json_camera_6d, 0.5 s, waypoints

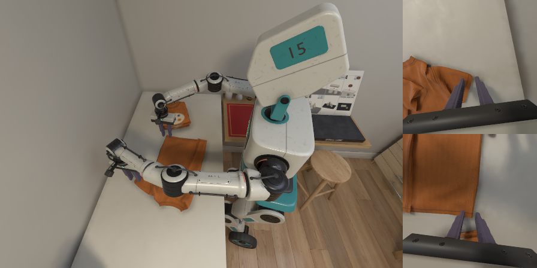R -209 2 1122, 1 65 76, -98 -16 15, 32. L -335 223 933, 1 65 76, -98 -15 15, 32. Base. Camera 1675, 1 -64 -77
{"right": {"position": [-0.209, 0.002, 1.122], "rotation": [-0.213, 0.743, -0.634, -0.977, -0.156, 0.145], "gripper": 0.032}, "left": {"position": [-0.335, 0.223, 0.933], "rotation": [-0.209, 0.746, -0.633, -0.978, -0.150, 0.146], "gripper": 0.032}, "base": [0.000, 0.000, 0.000]}

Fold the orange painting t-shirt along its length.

{"right": {"position": [-0.208, 0.014, 1.136], "rotation": [-0.213, 0.744, -0.634, -0.977, -0.156, 0.144], "gripper": 0.027}, "left": {"position": [-0.335, 0.235, 0.946], "rotation": [-0.208, 0.745, -0.634, -0.978, -0.152, 0.143], "gripper": 0.027}, "base": [0.000, 0.000, 0.000]}
